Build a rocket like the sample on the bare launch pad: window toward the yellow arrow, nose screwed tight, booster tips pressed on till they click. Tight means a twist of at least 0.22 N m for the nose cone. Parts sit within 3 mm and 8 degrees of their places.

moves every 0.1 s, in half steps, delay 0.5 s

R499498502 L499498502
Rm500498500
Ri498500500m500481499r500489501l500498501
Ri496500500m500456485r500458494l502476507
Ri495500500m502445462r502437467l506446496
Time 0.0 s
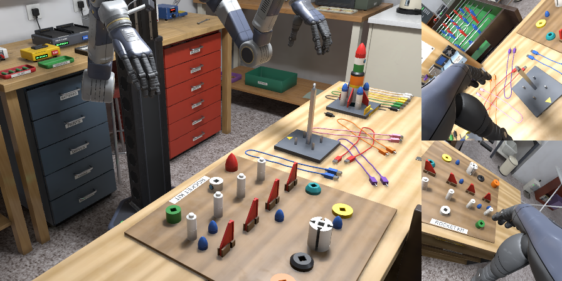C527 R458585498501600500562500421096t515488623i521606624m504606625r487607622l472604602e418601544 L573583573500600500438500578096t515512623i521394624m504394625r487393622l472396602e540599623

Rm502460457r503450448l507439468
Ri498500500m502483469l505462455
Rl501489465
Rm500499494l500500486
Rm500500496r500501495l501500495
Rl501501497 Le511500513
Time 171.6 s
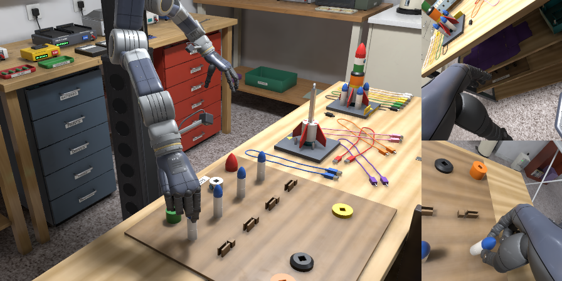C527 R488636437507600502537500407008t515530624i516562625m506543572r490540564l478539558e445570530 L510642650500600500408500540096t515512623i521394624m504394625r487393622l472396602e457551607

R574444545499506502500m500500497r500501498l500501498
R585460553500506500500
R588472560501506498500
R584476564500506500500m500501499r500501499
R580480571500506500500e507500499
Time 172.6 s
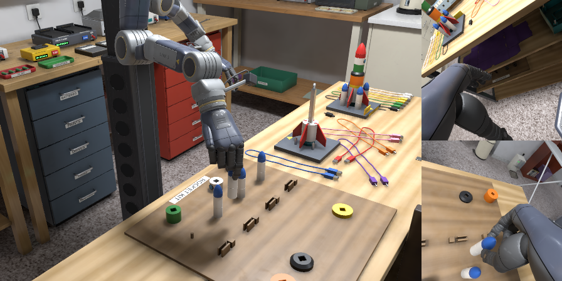C527 R515617454506600501529499404008t515530624i515562625m506544564r490541558l478541552e450571535 L510642650500600500408500540096t515512623i521394624m504394625r487393622l472396602e457551607

R558498593501508498500
R556498592501508498500
R553498593500508500500
R549500596500506500500
R543498599500506500500e548488478
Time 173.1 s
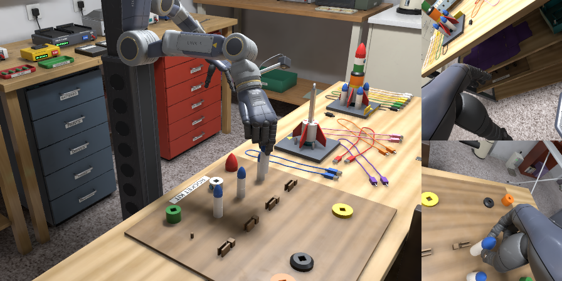C527 R533615473506600501524499403008t515530624i515562625m506545564r490542557l478541552e453571534 L510642650500600500408500540096t515512623i521394624m504394625r487393622l472396602e457551607

R538496601502508501500
R530498603502508501500
R522498606500506500500
R518498604501504498500
R512498599501504498500
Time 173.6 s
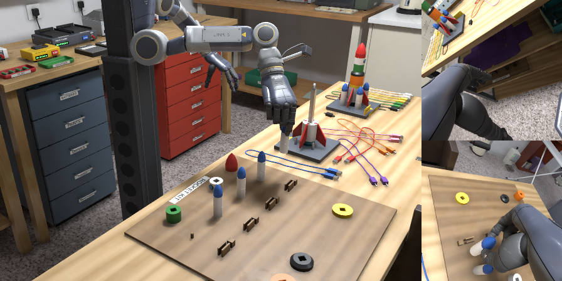C527 R549615499507600500517499401008t515530624i515562625m506545564r490542557l478541552e462570529 L510642650500600500408500540096t515512623i521394624m504394625r487393622l472396602e457551607

R507498578502504501500
R505498552502504501500
R502500526
hold
hold
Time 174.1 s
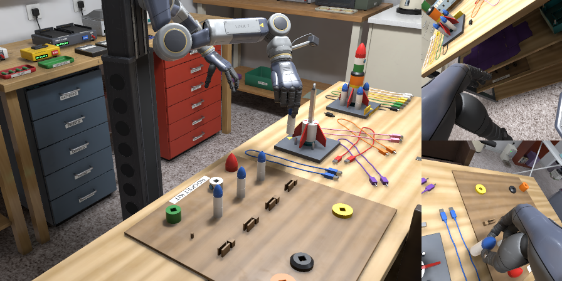C527 R557614526507600500511499401008t515530624i515562625m506545564r490542557l478541552e476567529 L510642650500600500408500540096t515512623i521394624m504394625r487393622l472396602e457551607

hold
R497498501
hold
hold
hold
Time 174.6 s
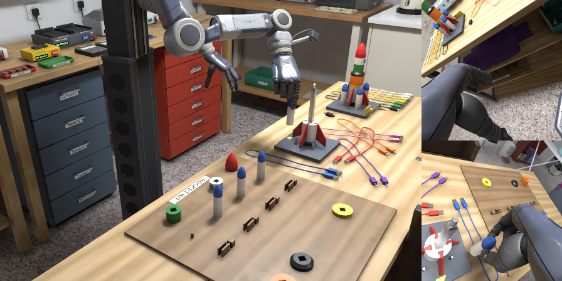C527 R559615539507600500508499400008t515530624i515562625m506545564r490542557l478541552e482565533 L510642650500600500408500540096t515512623i521394624m504394625r487393622l472396602e457551607

hold
hold
R496500498
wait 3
R502502517
R508508531500502500500e526488507
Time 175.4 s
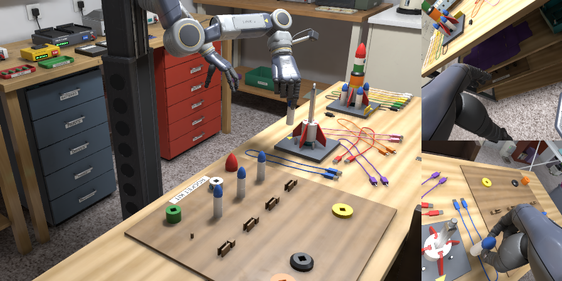C527 R559615539507600500508500400008t515530624i515562625m506545564r490542557l478541552e482565532 L510642650500600500408500540096t515512623i521394624m504394625r487393622l472396602e457551607

R516526531e533486510
R519542519
R517542511
R513530505
R506516501
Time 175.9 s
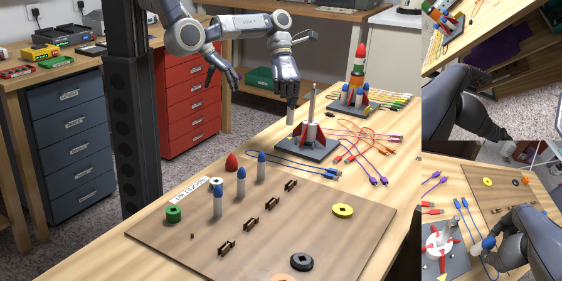C527 R559616542507600500507500400008t515530624i515562625m506545564r490542557l478541552e484564533 L510642650500600500408500540096t515512623i521394624m504394625r487393622l472396602e457550607

hold
hold
hold
hold
R504506500497500496500
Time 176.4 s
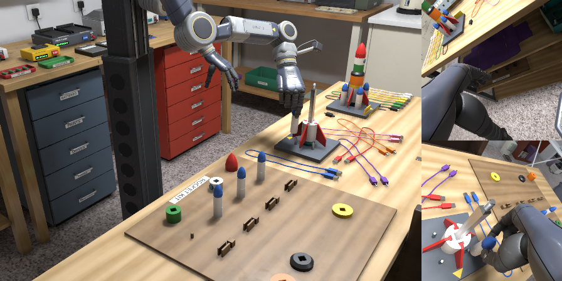C527 R564625545506600500507500400008t515530624i515562625m506545564r490542557l478541552e489562536 L510642650500600500408500540096t515512623i521394624m504394625r487393622l472396602e457551607

R506514501
R506516501497500496500
R502514501
R500514500
R497516501
R497516501
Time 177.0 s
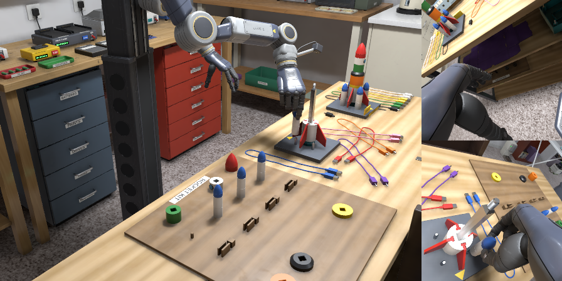C527 R565626544508600499507499400008t515530624i515562625m506545564r490542557l478541552e490562536 L510642650500600500408500540096t515512623i521394624m504394625r487393622l472396602e457551607

R497516501
R498518499
R500518500
Rt502508499i501494499r500501500
R497502501
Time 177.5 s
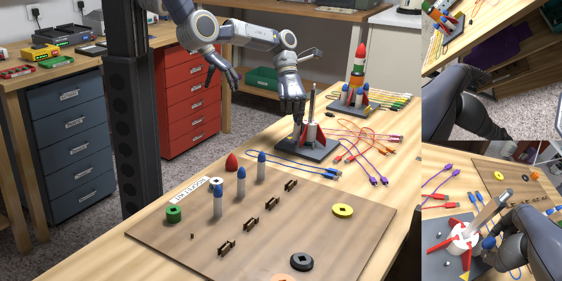C527 R565631544509600498507498400008t515530624i515562625m506545564r490542557l478541552e491561538 L510642650500600500408500540096t515512623i521394624m504394625r487393622l472396602e457551607

hold
hold
hold
Rt500503499i500496499
Rt499500500i500499500
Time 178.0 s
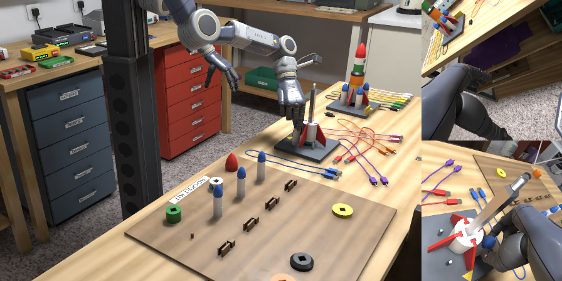C527 R566634545509600499507498400008t515531624i516563625m506545564r490542557l478541552e492561539 L510642650500600500408500540096t515512623i521394624m504394625r487393622l472396602e457551607

Rt500498500i500502500
R499496502t500498500i500503500
R499480502t501496500i500504500
R496458500t500494500i500506500m500500502r500500502l500500502
R478440495m500498504r500500503l500500503
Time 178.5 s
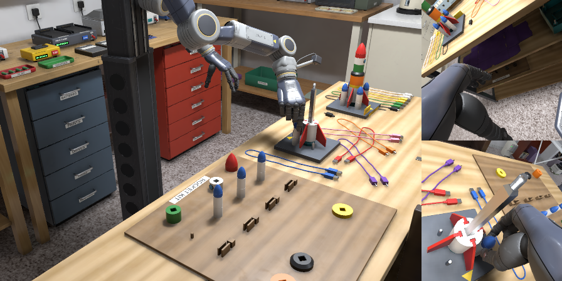C527 R565635544509600499507498400008t516531624i515563626m506545564r490542557l478541552e492561539 L510642650500600500408500540096t515512623i521394624m504394625r487393622l472396602e457551607

R461434489500498500500m500499507r499500504l500499503
R451446459500488500500m500499507r500498505l500500503e431526464
R450466427499478502500m500501505l500500502
R457486405501472503500i500499500m500500502r500498503
R464496396502470501500m500500502r500500502l500500501
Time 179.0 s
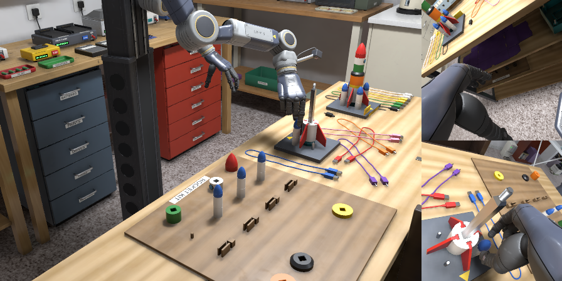C527 R565628544509600499507498400017t516525625i515569626m506544565r490542559l478541553e491562538 L510642650500600500408500540096t515512623i521394624m504394625r487393622l472396602e457551607

R467498395500468500500r500500502
R465498398498468499500l501500501
R460500400498468499500l501499502
R454500402500466500500l500499501
R448500405500466500500l500499501
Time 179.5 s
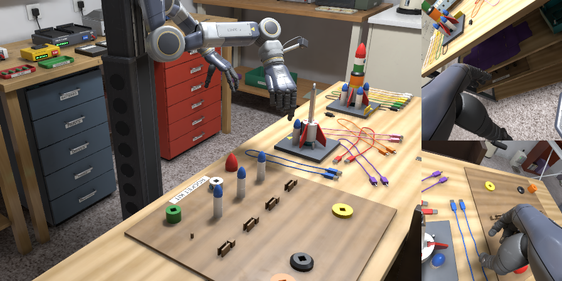C527 R553618527508600501524499403019t515523625i516571626m506543573r490540565l478540557e470569531 L510642650500600500408500540096t515512623i521394624m504394625r487393622l472396602e457551607

R441500406498466499500
R431502412498466499500
R425500418498466499500
R420500424497468501500
R415502429497468501500
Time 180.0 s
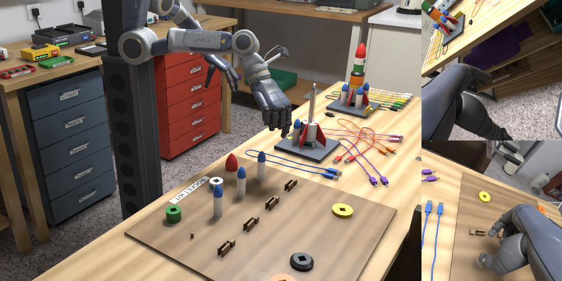C527 R542618500507600504552500415018t515523625i516570626m506543574r490540566l478540559e450572544 L510642650500600500408500540096t515512623i521394624m504394625r487393622l472396602e457551607

R413502432499466502500
R413502434500466500500
R416506436500468500500
R423510440499472502500e485494438
R455522456499480502500
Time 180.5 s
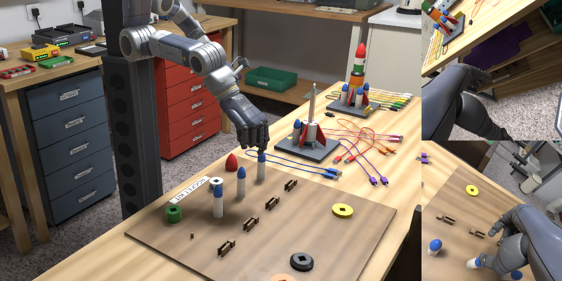C527 R522619477506600505575499434018t515523625i516570626m506543574r490540566l478539559e450572551 L510642650500600500408500540096t515512623i521394624m504394625r487393622l472396602e457551607

R485532476500490500500
R501522494
hold
hold
hold
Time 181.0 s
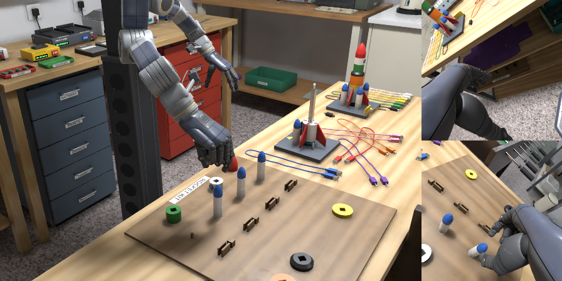C527 R500621460503600506590499457018t515523625i516570626m506543574r490540566l478539559e449572539 L510642650500600500408500540096t515512623i521394624m504394625r487393622l472396602e457551607

hold
hold
hold
hold
R500498504
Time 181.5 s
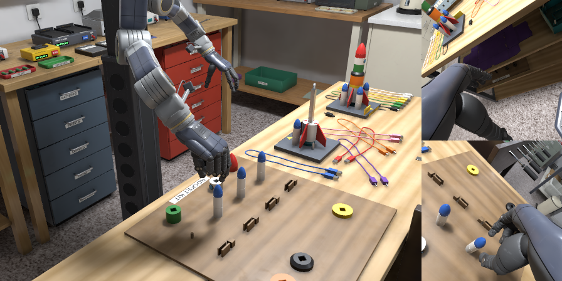C527 R500625458504600507591499460018t515523625i516570626m506543574r490540566l478539559e448571534 L510642650500600500408500540096t515512623i521394624m504394625r487393622l472396602e457551607

hold
R501498503
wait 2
R510510498
R518522496
R515536497
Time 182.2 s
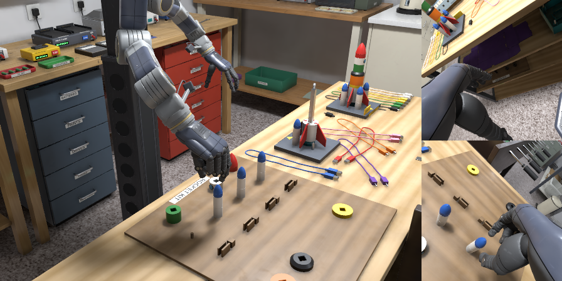C527 R500625458504600507591499459018t515523625i516570626m506543574r490540566l478539559e448571535 L510642650500600500408500540096t515512623i521394624m504394625r487393622l472396602e457550607

R508542497
R502536501
R501526503
R499512502
R499502502
hold
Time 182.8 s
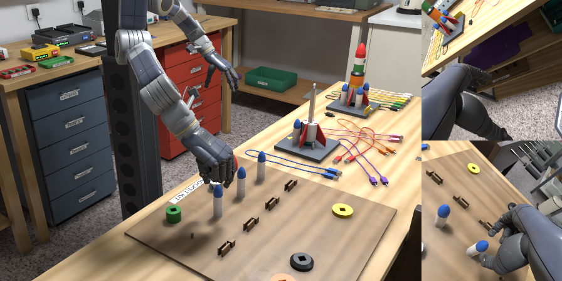C527 R503630457503600507591500460018t515523625i516570626m506543574r490540566l478539559e448571532 L510642650500600500408500540096t515512623i521394624m504394625r487393622l472396602e457551607

hold
hold
Rt500509500i500490500
Rt500512500i500487500
Rt500505499i500494499
Rt500506498i501494497m500500499r500500498l501500499
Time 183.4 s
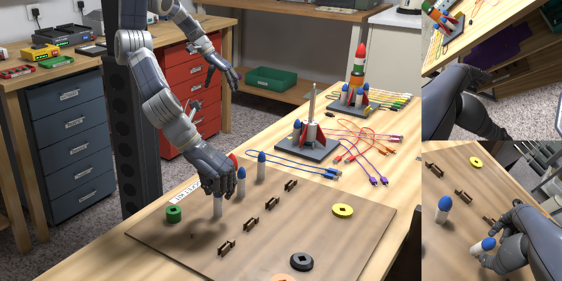C527 R503636457504600507591499460018t515523625i516570626m506543574r490540566l478539559e449570531 L510642650500600500408500540096t515512623i521394624m504394625r487393622l472396602e457551607

Rt500508498i501492497m500500497r500500497l501500497
R499494502i501493498
R499476502m500500497r500500497l501500497
R504456505t501507498m500500497r500500497
R528442519500496500500m500500497r500500497l500500498
R555438533499490502500
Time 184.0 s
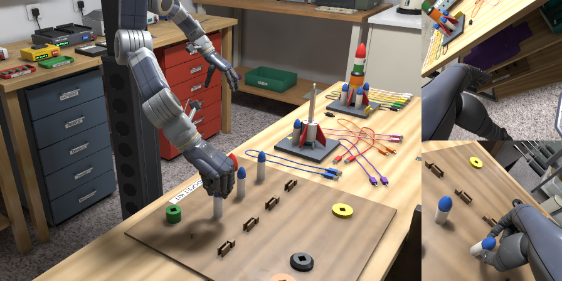C527 R503636457504600507591499460008t515530624i515562625m507543574r490540566l479539559e449570531 L510642650500600500408500540096t515512623i521394624m504394625r487393622l472396602e457551607

R577452542499488502500m500500497r500501497l500501498
R590470549500488500500
R595480552501486498500
R595480552501486498500m500501498r499501499l500501499
R593480555500486500500
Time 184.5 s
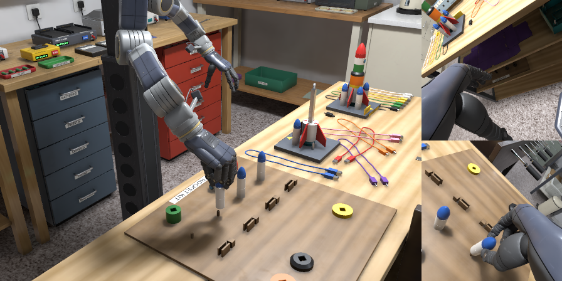C527 R506628458504600506592499461007t515531624i516562625m507543569r490540561l479539555e449571532 L509642650500600500408500540096t515512623i521394624m504394625r487393622l472396602e457550607

R589480558498486499500e518492469
R586482565498484499500
R581484569501484498500
R577486578501484498500
R571488584500484500500
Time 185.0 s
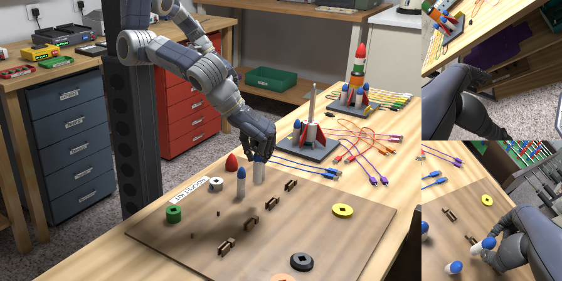C527 R530620470502600507596500472007t515531624i516562625m507544566r490541558l479541553e452570529 L510642650500600500408500540096t515512623i521394624m504394625r487393622l472396602e457550607

R564490590500484500500
R558494593499484497500
R551496597499484497500
R546498598500484500500
R544500597500484500500e534490495
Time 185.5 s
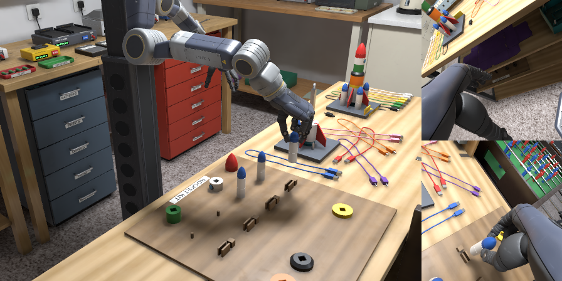C527 R554616488501600507599500487008t515531624i516562625m507545565r490541558l478541552e459568522 L510642650500600500408500540096t515512623i521394624m504394625r487393622l472396602e457551607

R543504595501486498500e536490496
R531522584501488498500
R518538566501492498500
R506544544
R498538526
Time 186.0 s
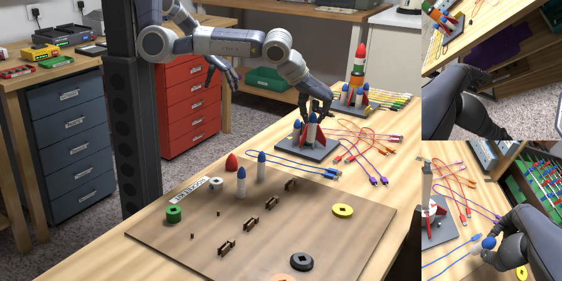C527 R570615513500600507600500502008t515531624i516562625m507545565r490541558l478541552e468566521 L510642650500600500408500540096t515512623i521394624m504394625r487393622l472396602e457551607

R495522513
hold
hold
hold
hold
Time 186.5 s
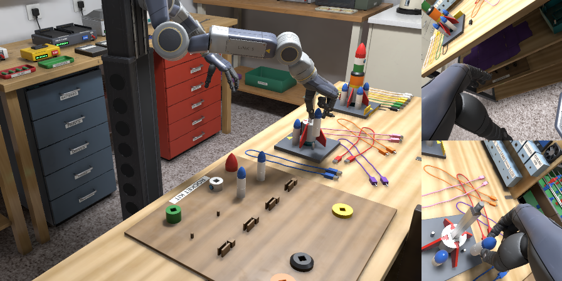C527 R578622532499600507599500511008t515531624i516562625m507545565r490541558l478541552e475565523 L510642650500600500408500540096t515512623i521394624m504394625r487393622l472396602e457551607

R500506504
R501514507497500501500
R499516506
R498514504
R499514502
R499514502
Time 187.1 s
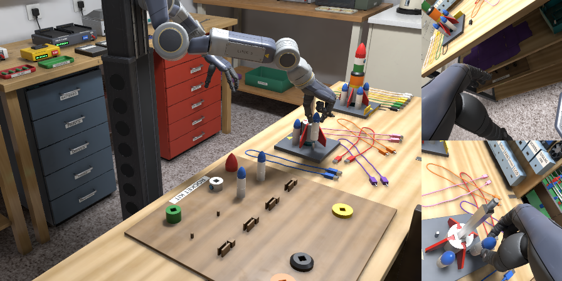C527 R577625534500600507599499511008t515531624i516562625m507545565r490541558l478541552e475565524 L510642650500600500408500540096t515512623i521394624m504394625r487393622l472396602e457551607

R497516501
R497518501
R499518502
R497516501
R497508501
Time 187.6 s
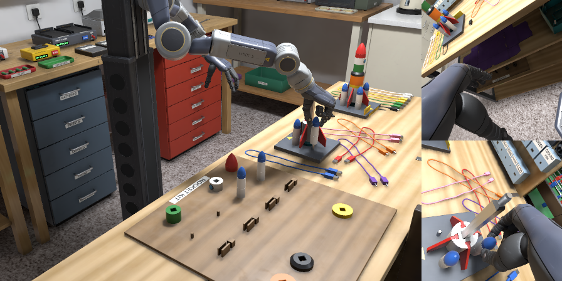C527 R578629535499600506599500511008t515531624i516562625m507545565r490541558l478541552e476565524 L510642650500600500408500540096t515512623i521394624m504394625r487393622l472396602e457551607

hold
hold
hold
hold
Rt500504499i500497499
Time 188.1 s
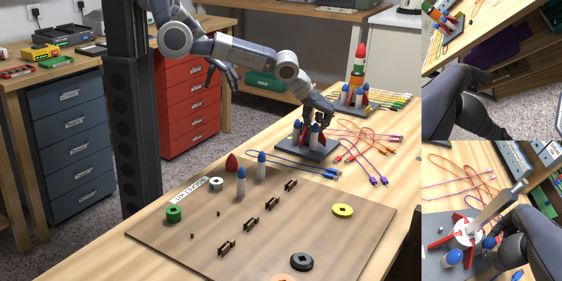C527 R578634535499600506599500511008t515531624i516562625m507545565r490541558l478541552e477565525 L510642650500600500408500540096t515512623i521394624m504394625r487393622l472396602e457551607

R499500502500498500500t501500500i500499500
Rt500498500i500501500
R500496500500500500500t500497500i500503500
R498478499t500496500i500504500
R499458497t500495500i500506500m500500502r500500502l500500502
R499440484m500501504r500500503l500500503
R497432462r500500504l500500503
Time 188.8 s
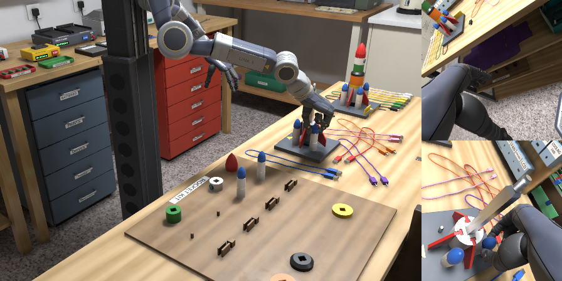C527 R577635535499600506599500512008t516530624i515563625m507545565r490541558l478541552e477565524 L510642650500600500408500540096t515512623i521394624m504394625r487393622l472396602e457551607

R475446440500494500500m499500505r500500504l501498503
R446468427502486501500m499500502l501498503e458504481
R426486425502482501500m500498504r500500502l501499503e448508487
R418496428500480500500m500499504r500500502l500500502e447508497
R414500431500480500500
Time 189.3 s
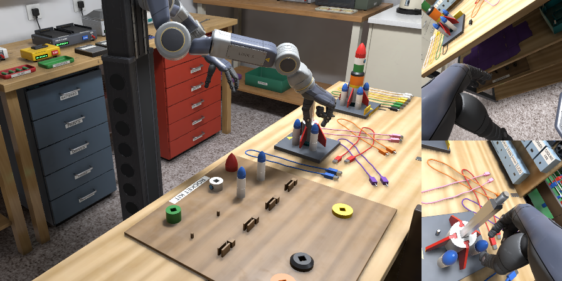C527 R578627533499600506599500512017t516524624i515569625m507545567r490541560l478541554e475565524 L510642650500600500408500540096t515512623i521394624m504394625r487393622l472396602e457551607

R415502429500480500500r500499501l500500501
R415502429502480501500r500499501
R415502429501480503500
R414502428499480502500
R414502428500480500500
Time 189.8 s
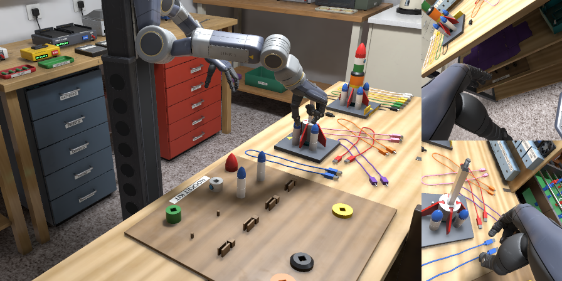C527 R563619515499600506597499523018t515524624i515570625m506543573r490541564l479539559e464567521 L510642650500600500408500540096t515512623i521394624m504394625r487393622l472396602e457551607

R413502430502480501500
R415502429501480503500
R417504430499480502500e482480457
R424508438500482500500
R452522462502488501500
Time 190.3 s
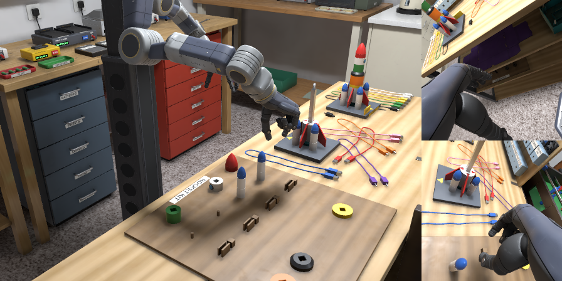C527 R540619495498600506591499541018t515524624i515570625m506544574r490540566l479539559e455567521 L510642650500600500408500540096t515512623i521394624m504394625r487393622l472396602e457550607

R484532487499494502500
R499522502
R500508504499498502500
hold
hold
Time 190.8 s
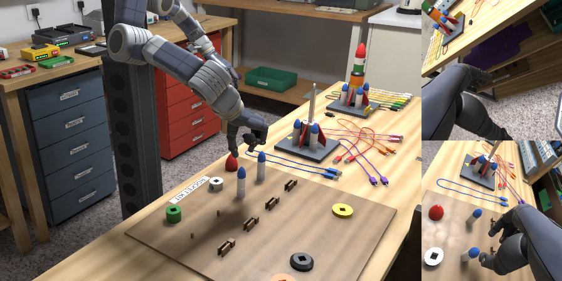C527 R518621476497600506582499557018t515524624i515570625m506544574r490540566l479539559e450563513 L510642650500600500408500540096t515512623i521394624m504394625r487393622l472396602e457550607

hold
R508508511
R518520518
R516534517
R510542512
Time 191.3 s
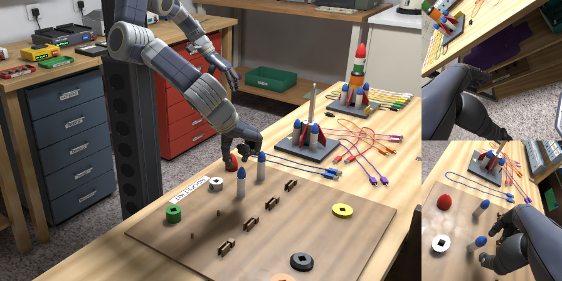C527 R516625475496600506580500559018t515524624i515570625m506544574r490540566l479539559e451562510 L510642650500600500408500540096t515512623i521394624m504394625r487393622l472396602e457551607

R503538506
R499526502
R499512502
R499502502
hold
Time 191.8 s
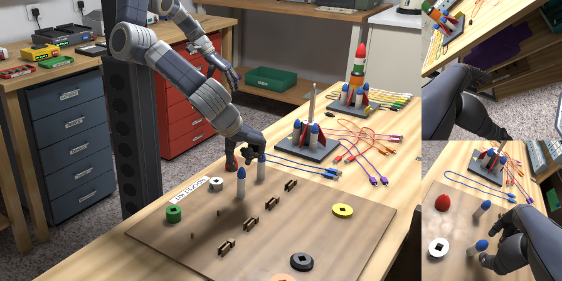C527 R518630477496600506580500559018t515524624i515570625m506544574r490540566l479539559e453563511 L510642650500600500408500540096t515512623i521394624m504394625r487393622l472396602e457550607

hold
hold
Rt500508500i500492500
Rt499512500i500488500
Rt499507500i500492500
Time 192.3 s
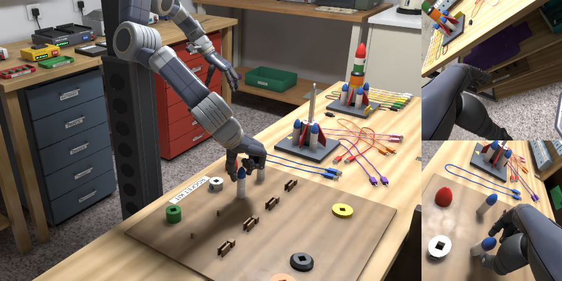C527 R519636477496600506580500559018t515524624i515570625m506544574r490540566l479539559e455562510 L510642650500600500408500540096t515512623i521394624m504394625r487393622l472396602e457550607

Rt500505498i500495498m500500499r500500499l500500499
Rt501507497i501494497m500500497r500500497l501500497
Rt501507498
Rt501508498i501493498m500500497r500500497l501500497
R498496504m500500497r500500497l500500498
R498480504m500500497l500500498
R499460502m500500497r500500497l500500498
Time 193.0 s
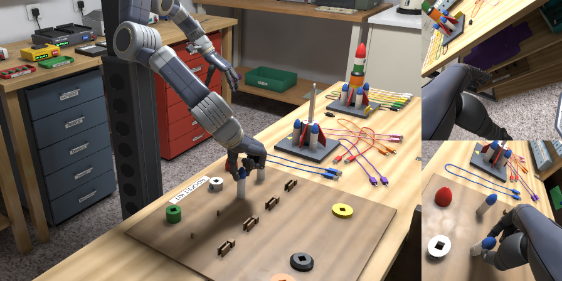C527 R519636477496600506580500559008t515530624i515562625m506544574r490540565l478539559e455562510 L510642650500600500408500540096t515512623i521394624m504394625r487393622l472396602e457550607

R495436497500496500500
R489420490500490500500m500500497r500501498l500501498
R482412479500484500500
R478412473500478500500e493474458
R475414469502474501500m500500498r500501499l500501499e495466450
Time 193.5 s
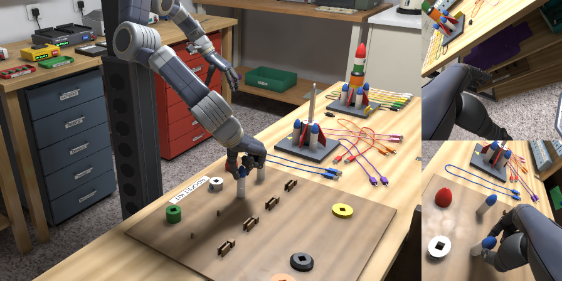C527 R519635477496600506580500559007t515531624i515562625m506544569r490540561l479539555e455562511 L510642650500600500408500540096t515512623i521394624m504394625r487393622l472396602e457550607

R475422471502474501500
R481440476500482500500
R487460486500488500500
R493478496
hold
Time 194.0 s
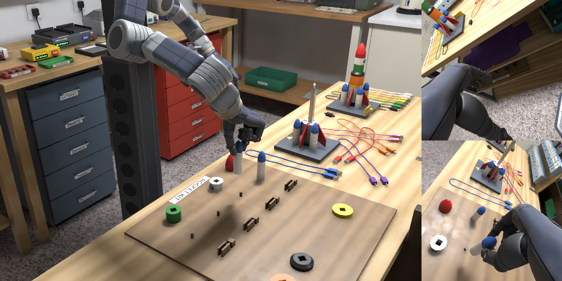C527 R516614473496600505573500568007t515531624i515562625m506544566r490541558l478540553e452560506 L510642650500600500408500540096t515512623i521394624m504394625r487393622l472396602e457550607

hold
hold
hold
B500500503
B500500510
